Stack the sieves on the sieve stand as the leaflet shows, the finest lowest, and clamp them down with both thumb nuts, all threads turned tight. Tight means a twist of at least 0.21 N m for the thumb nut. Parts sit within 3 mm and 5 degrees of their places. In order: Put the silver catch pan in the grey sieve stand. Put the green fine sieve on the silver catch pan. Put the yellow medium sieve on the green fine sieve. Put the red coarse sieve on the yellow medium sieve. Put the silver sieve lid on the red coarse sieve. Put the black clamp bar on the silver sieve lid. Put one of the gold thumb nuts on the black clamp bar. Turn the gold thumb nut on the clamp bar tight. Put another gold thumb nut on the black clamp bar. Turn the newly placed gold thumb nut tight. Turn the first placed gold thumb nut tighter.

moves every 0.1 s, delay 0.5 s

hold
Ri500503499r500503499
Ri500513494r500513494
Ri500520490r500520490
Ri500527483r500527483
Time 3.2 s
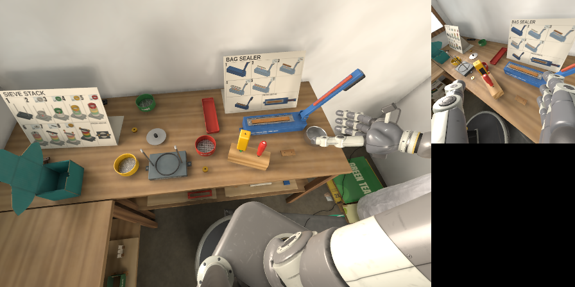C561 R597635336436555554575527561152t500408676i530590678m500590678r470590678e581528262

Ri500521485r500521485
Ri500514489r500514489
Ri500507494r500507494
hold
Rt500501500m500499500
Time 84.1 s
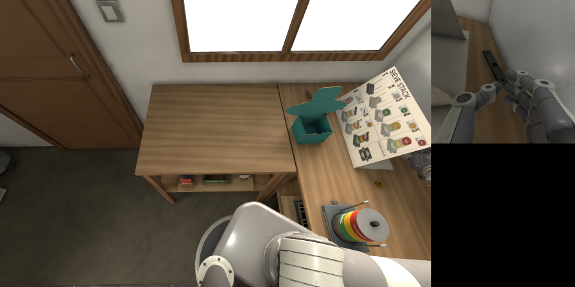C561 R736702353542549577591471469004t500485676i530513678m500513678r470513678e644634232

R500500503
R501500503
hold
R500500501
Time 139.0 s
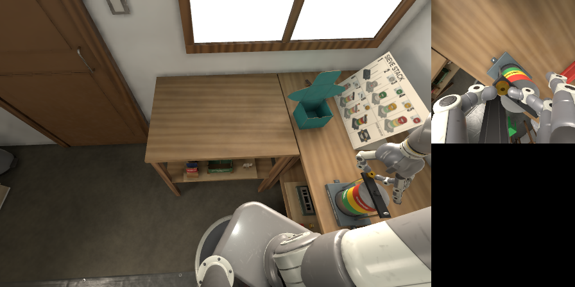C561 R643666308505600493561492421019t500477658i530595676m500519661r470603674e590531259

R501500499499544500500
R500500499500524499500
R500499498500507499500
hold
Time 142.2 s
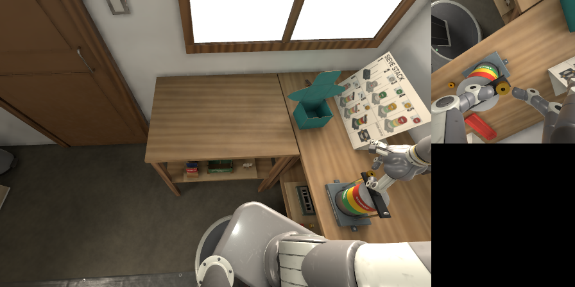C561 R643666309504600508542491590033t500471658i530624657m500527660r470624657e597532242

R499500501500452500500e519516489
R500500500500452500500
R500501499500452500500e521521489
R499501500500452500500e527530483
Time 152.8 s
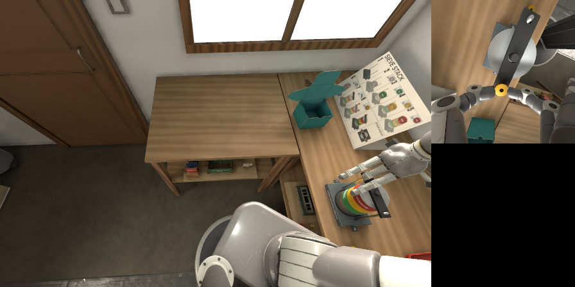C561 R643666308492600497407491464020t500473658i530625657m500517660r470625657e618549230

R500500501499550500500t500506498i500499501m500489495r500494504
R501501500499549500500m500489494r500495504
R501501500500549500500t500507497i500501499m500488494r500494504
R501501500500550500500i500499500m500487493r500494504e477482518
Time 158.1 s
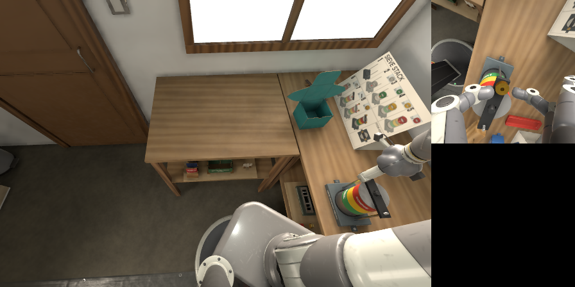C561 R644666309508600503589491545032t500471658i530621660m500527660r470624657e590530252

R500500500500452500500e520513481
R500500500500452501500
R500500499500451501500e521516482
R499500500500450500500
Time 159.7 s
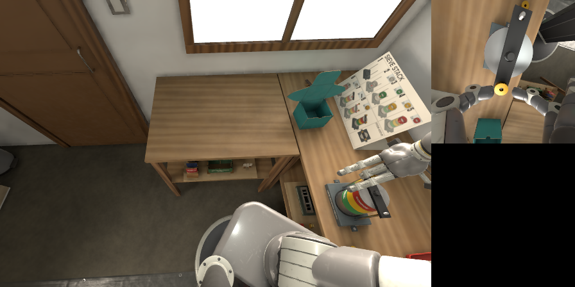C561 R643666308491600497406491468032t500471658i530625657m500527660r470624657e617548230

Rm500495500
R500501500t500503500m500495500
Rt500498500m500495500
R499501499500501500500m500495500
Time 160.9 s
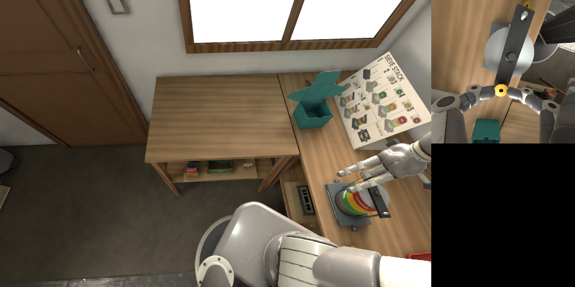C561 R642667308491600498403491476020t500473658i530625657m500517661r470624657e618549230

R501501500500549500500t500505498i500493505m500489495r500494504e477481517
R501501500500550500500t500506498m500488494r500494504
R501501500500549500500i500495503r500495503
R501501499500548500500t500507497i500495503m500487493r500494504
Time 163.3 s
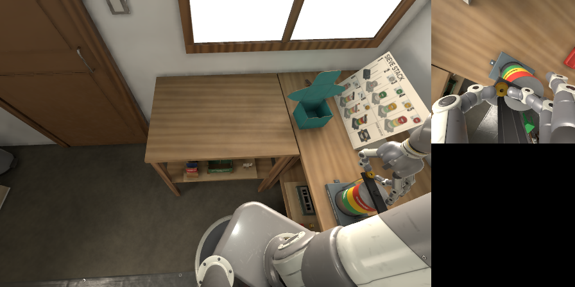C561 R644667308504600492540491409019t500475658i530595676m500518661r470595676e588531264

R499500500500516500500
hold
hold
Rt500507497m500487493
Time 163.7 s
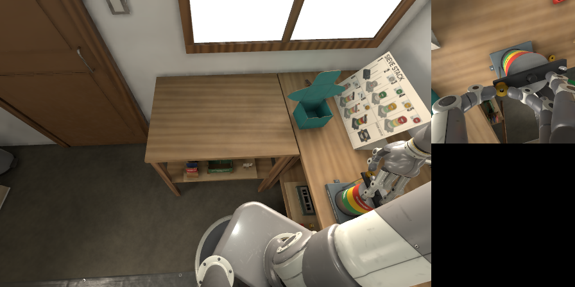C561 R643667308497600492461492408019t500475658i530595676m500518661r470595676e587532268

Rt500502499m500496498
R499499501t500499500m500501500
R499498501t500497500m500503500
R499496500t500496500m500504500
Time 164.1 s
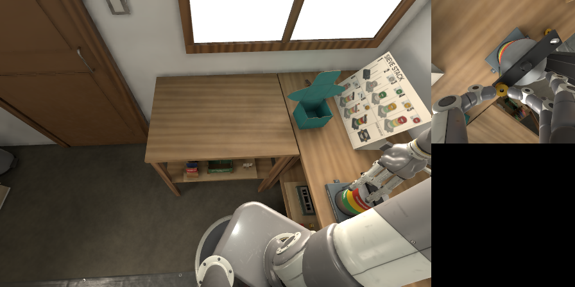C561 R643667308494600494432492427019t500475658i530595676m500518661r470595676e587532269

R500494499t500492500i500510495m500511500r500510495
R501489498500501500500t500490500i500520489m500514499r500517491
R501485495500503500500t500493500i500520488m500511499r500517490
R502488485500507499500i500518488r500516489
R504493473500512499500t500499500i500511491r500514489
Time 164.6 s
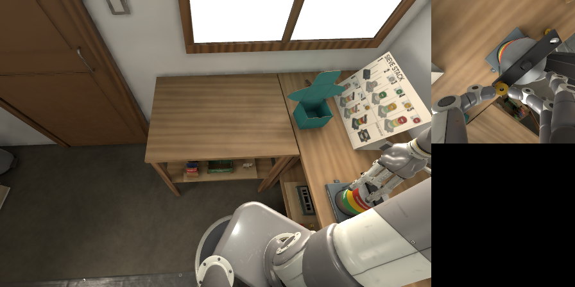C561 R643667308494600494432491427022t500474658i530595676m500519661r470595676e587532269

R505498461500515499500i500507494r500511492
R506501452500518499500i500504497
R505506449500520499500r500503498
R504511449500520499500i500501499m500499500
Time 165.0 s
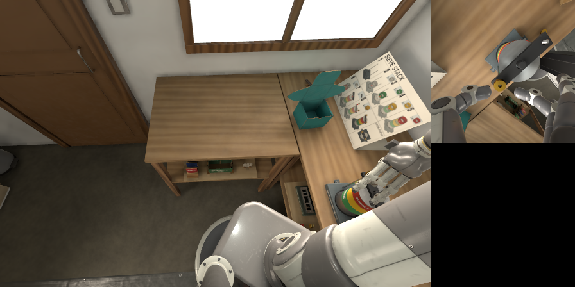C561 R643662306494600494430492430044t500465658i530614665m500532660r470611667e585531267

R502517451500521499500
R499523454500522498500
R496531460500522498500
R494537466500522498500e519510508
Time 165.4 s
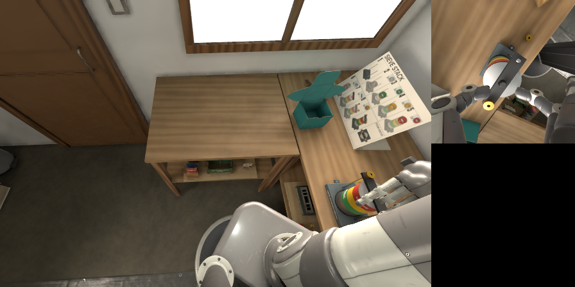C561 R645661291495600495416493446045t500464658i530623658m500533660r470624658e581528261

R492543472499523498500e523515519
R490546478499522498500e526519523
R489547482500521498500e530523522
R489546485500520498500e533525514
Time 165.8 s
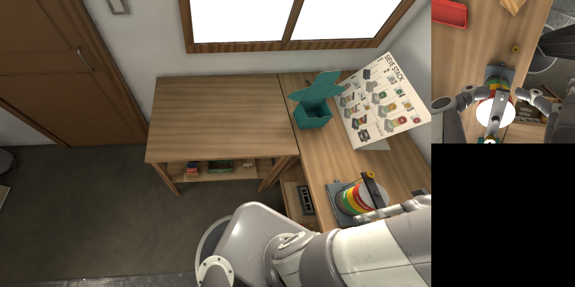C561 R646670267496600498402496480045t500465658i530624657m500533660r470624658e583527256

R489543487500518498500e532524505
R490536489500515498500e529521498
R493524492500511499500e521515494
R496515496501507499500e513509493
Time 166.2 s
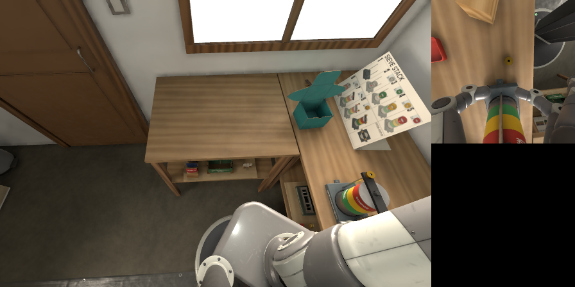C561 R642690255497600499401497515045t500465658i530624657m500533660r470624658e594533262

R498508499501503499500
R499504499500501500500
hold
hold
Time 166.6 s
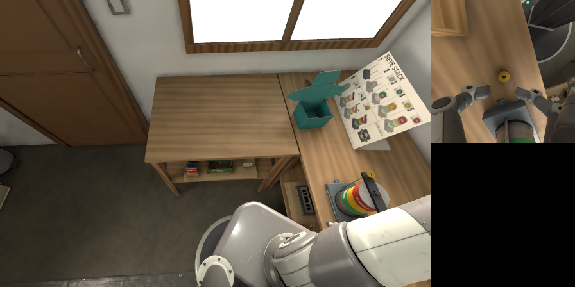C561 R637707249499600499409499541045t500465658i530624657m500533660r470624658e608544266

hold
R497507498t500503500m500495500
R496513496500500499500
R497511496t500504500m500495500
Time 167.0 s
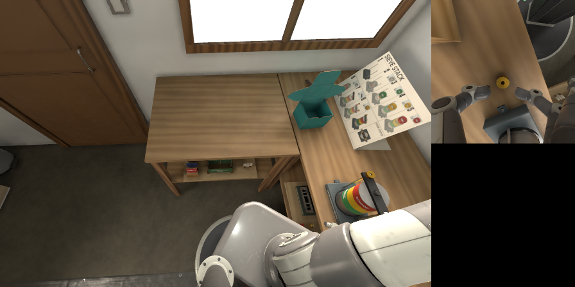C561 R637711248500600500411500545045t500465658i530624657m500533660r470624658e612547265

R498506498t500506500m500495500
R498503500m500495500
Rt500504500m500495500
Rt500503500m500495500
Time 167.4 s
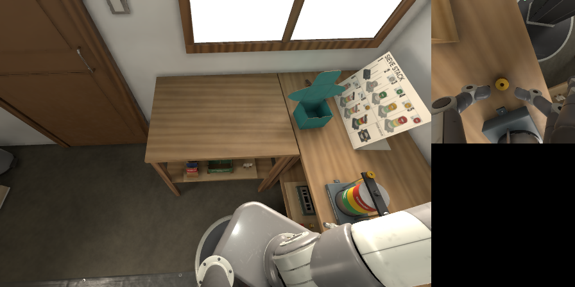C561 R636713248500600500411500545041t500466658i530624657m500530660r470624658e613548263

R501500500t500503500m500495500
Rt500504500m500495500
Rt500504500m500495500
Rt500500499m500498499
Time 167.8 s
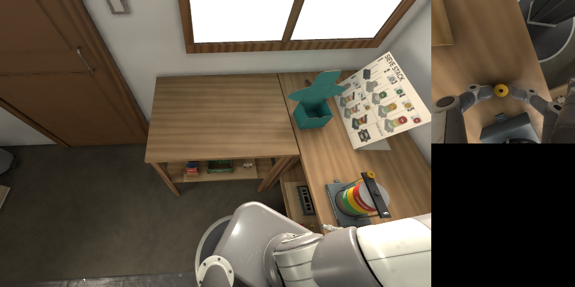C561 R635715247500600500411500545030t500471658i530624657m500524660r470624658e617550258

Rt500502498i500496504m500495497r500498501
Ri500494505r500496503
Rt500504498i500493506m500494497r500496503
R500499500i500493505r500499501
R500497500i500493505
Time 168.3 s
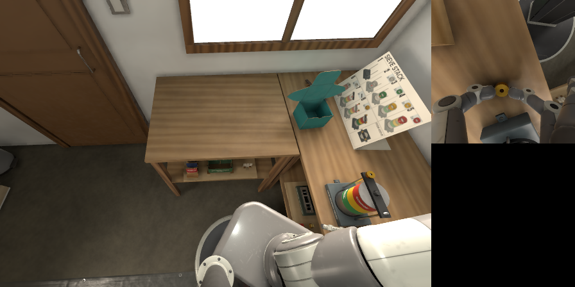C561 R636715247501600500411500545022t500474659i530624657m500519661r470624658e617550258

R500495500t500503499m500495498
R499492500t500504499i500496503m500494498r500501499
R499490500i500495503r500499501
R500490500t500505498i500494504m500492497r500497502
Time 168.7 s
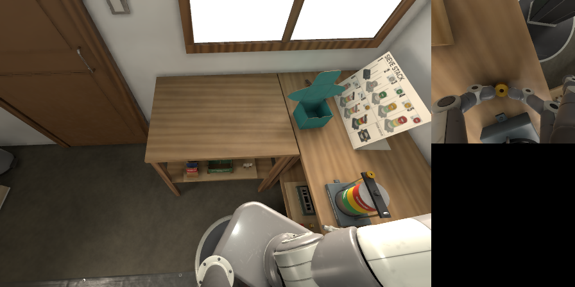C561 R636715247500600500411500545021t500474657i530618662m500518660r470615665e617550258

R501490500t500506497i500494504m500491496r500496503
R500491500t500507497i500494504r500496503
R500493500i500494503m500490495r500494504
R500495500t500508497i500494503m500489495
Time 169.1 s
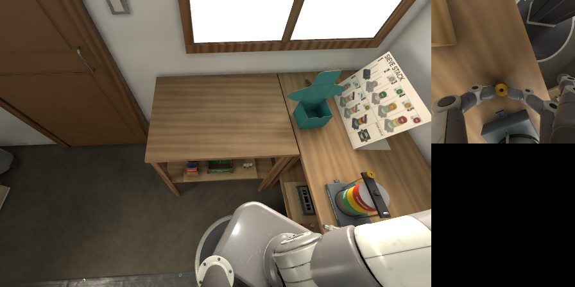C561 R635713247500600500411500545020t500474658i530612666m500518660r470617664e614548260

Ri500494503m500488494r500495503
Ri500495503r500494504
Ri500495502r500494504
hold
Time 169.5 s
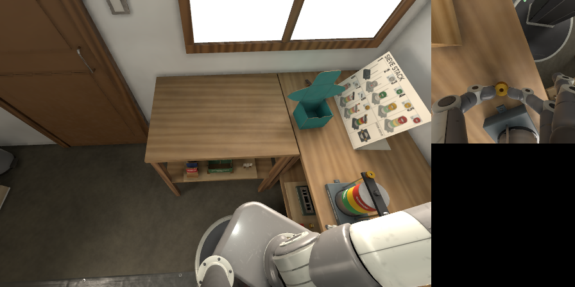C561 R635708247501600500411500545020t500475658i530605671m500518660r470613667e610545263

R500498501
R499488504500498500500
R499477508500496501500e476488520
R500470511500494501500e468486525
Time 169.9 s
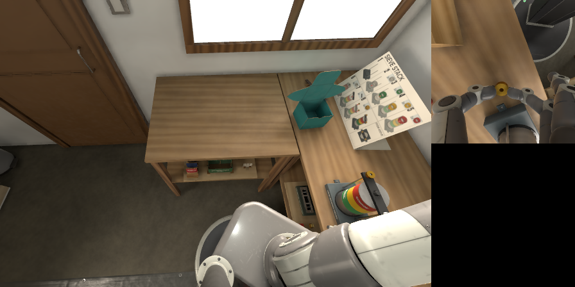C561 R635707247500600500411500545019t500475659i530598675m500518660r470606671e609545264

R501468512500492500500e465484518
R501464513500491500500e462482509
R502457516500488501500e458479501
R504452519499484501500e456478494
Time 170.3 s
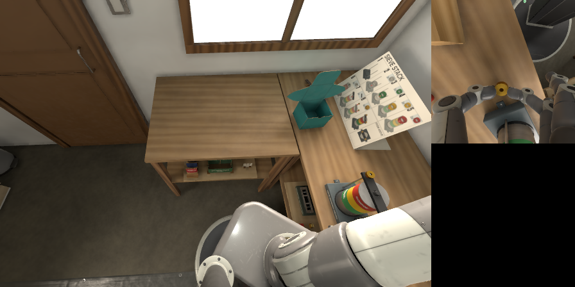C561 R635704248500600500410500543019t500475659i530595676m500518660r470603673e606543266

R505451522499480501500
R507454525500478502500
R511460530500477502500
R514468533499479501500
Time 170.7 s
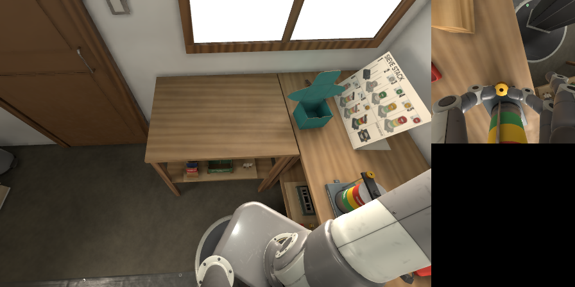C561 R635691253500600501406500533019t500475659i530595676m500518660r470603673e591536272

R514480532499484501500
R511489527500489501500
R508496517500494500500
R504499508500497500500
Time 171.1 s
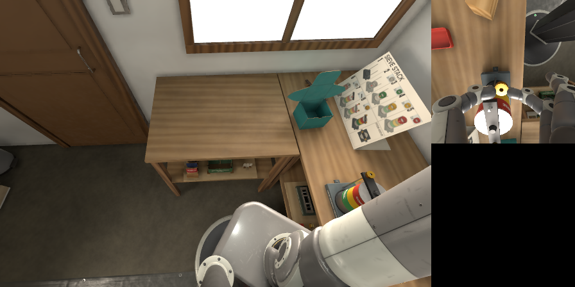C561 R637670263499600500400499505019t500475659i530595676m500518660r470603673e573527267

hold
hold
hold
hold
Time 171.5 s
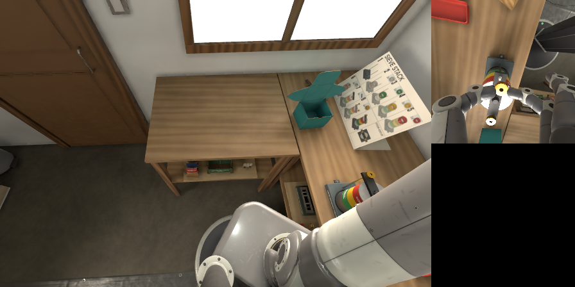C561 R643660277497600499402497479019t500475659i530595676m500518660r470603673e570526268

hold
R501502496
R501505492
R501508492499501499500
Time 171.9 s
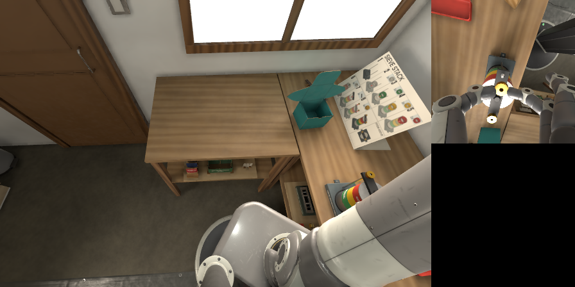C561 R644660278497600499403497477019t500475659i530595676m500518660r470603673e571527269

R501508494
R500507497
R500505499
R500504500
R500504500
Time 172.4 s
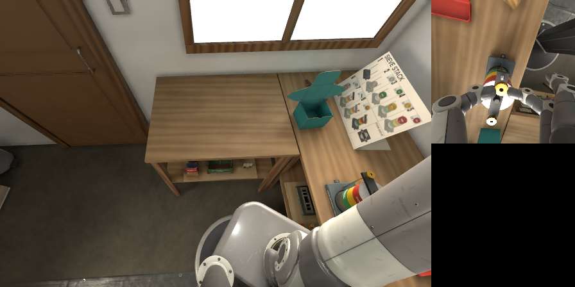C561 R644661276497600499403497477019t500475659i530595676m500518660r470603673e572527269

R500504500
R500504500
hold
R500502500
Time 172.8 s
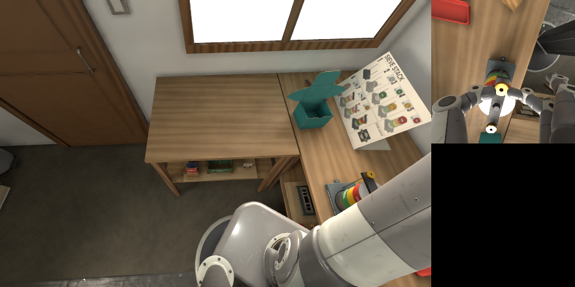C561 R644664274498600498402498478019t500475659i530595676m500518660r470603673e573528271

hold
hold
hold
Rt500504498m500494497
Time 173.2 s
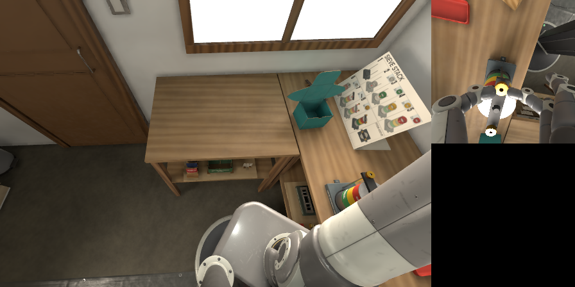C561 R644666274498600498402498478019t500475659i530595676m500518660r470603673e574528272

R500501500500499501500t500501500m500499500
R500499500500497504500t500498500m500501500
R501498500500491507500t500497500m500503500
R501499500499475505500t500495500m500505500
R500499499500458502500i500512494m500508500r500509494
R500499499500451500500t500498500i500520489r500512492
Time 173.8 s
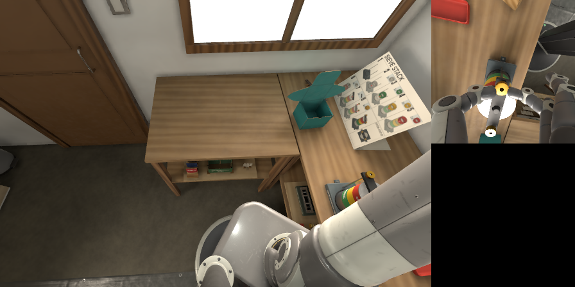C561 R644666274498600498402498478019t500475658i530595676m500518661r470603673e574529272

R500499499500450500500t500500499r500512492
R500500501500450500500i500515490r500512491
R500500500500451500500i500511491r500509492
R500500500500451500500i500508493m500500499
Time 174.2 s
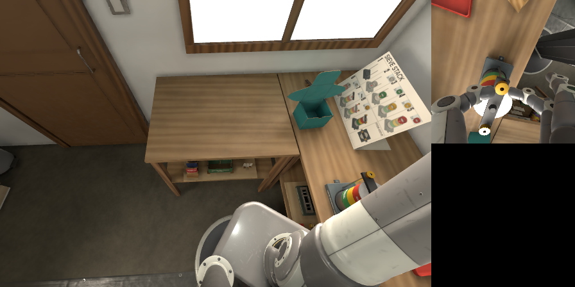C561 R644666274492600497406492466023t500473659i530595676m500520661r470603673e577530272

R500500500500450500500i500505496r500505496
R501500500501450500500r500508493
R500500500501451500500i500501499
R500499500500452500500r500504496
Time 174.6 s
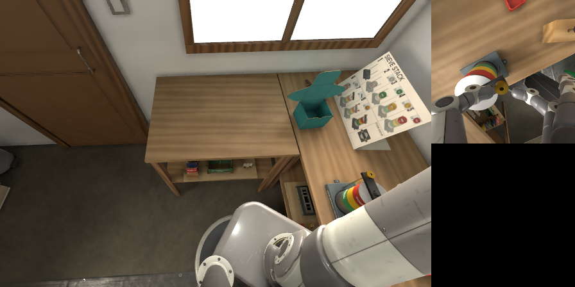C561 R644665274497600492463491407032t500471658i530616664m500527661r470617664e577528268

R500500500500453500500i500501499
R500500500500454500500i500503497
R501500500500456500500
R500500500500457500500i500504497
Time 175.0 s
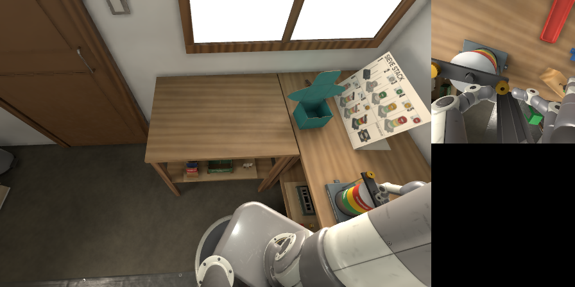C561 R645666274503600492539491408032t500471657i530625657m500526660r470621660e576526262

R500500500501458500500i500504496
R500499500501459501500i500502498
R500499500500459501500i500501499
R500500501500459500500
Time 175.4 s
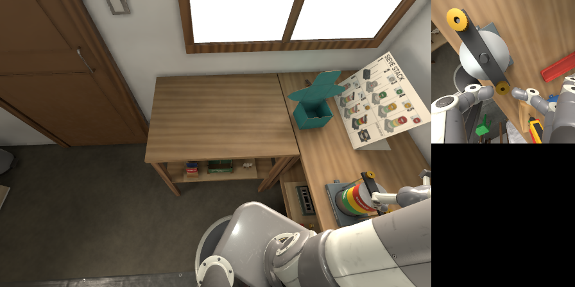C561 R645665274508600496591491459032t500471657i530622659m500526660r470625657e575524257

R500500501500458500500
R500500500500458500500
R500500499501458500500
R500500500501458500500
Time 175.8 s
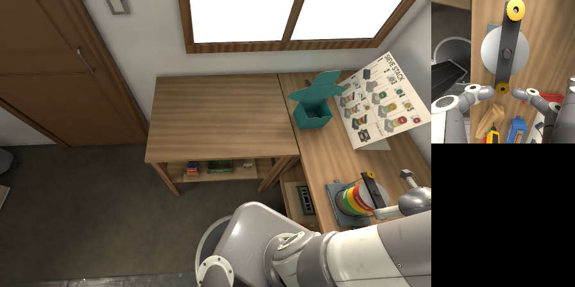C561 R645665275508600502597491523032t500471657i530625657m500526660r470625656e575524253

R499500500500457500500
R499500500500456500500
R500500500500455501500
R500501500500453500500
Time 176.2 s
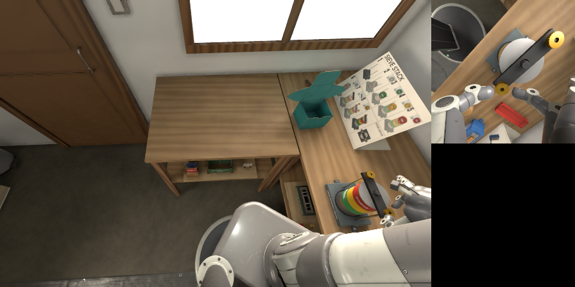C561 R645665275506600506563491577032t500471657i530625657m500526660r470625656e577524250

R500501500500454500500
R500500500500470500500
R500500500500489500500
hold
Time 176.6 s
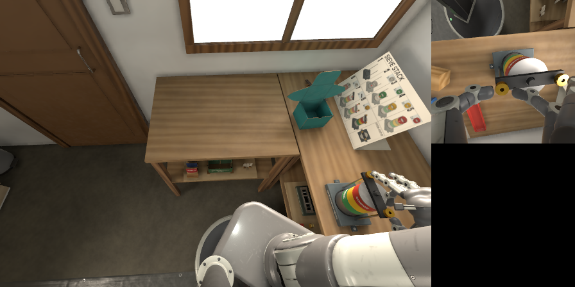C561 R645665275500600509501491600032t500471657i530625657m500526660r470625656e580525247

hold
R500501500t500505500m500495500
hold
R500501500m500495500
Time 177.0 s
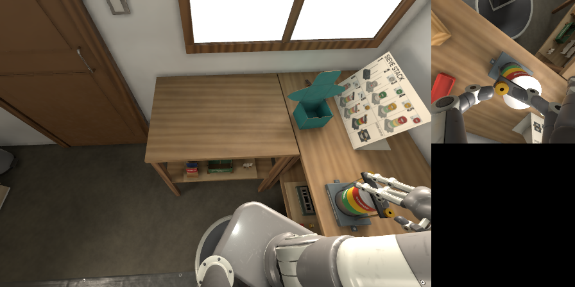C561 R644665275495600507442491581032t500471657i530625657m500526660r470625656e583526246

R500501500t500503500m500495500
R499501500t500498500m500495500
R499501500500502500500m500495500
R500500500500508500500m500495500
R500500500500516500500t500502500i500499501m500498499r500499501
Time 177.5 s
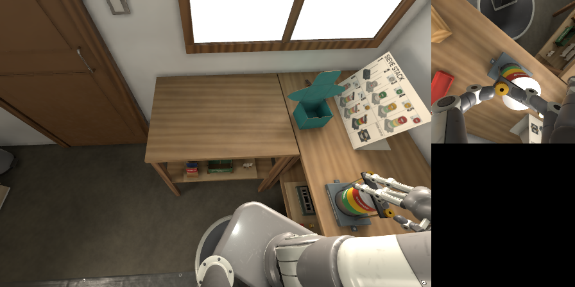C561 R644666275495600507441491580028t500473658i530625657m500524660r470625656e584526246

R501500500500530500500t500507498i500494505m500492496r500494505
R501500500500543500500t500510496i500493506m500487492r500493506
R501500500500547500500t500509496i500492506m500486492r500492506
R501500500500547500500t500511495i500492506m500484491r500492506
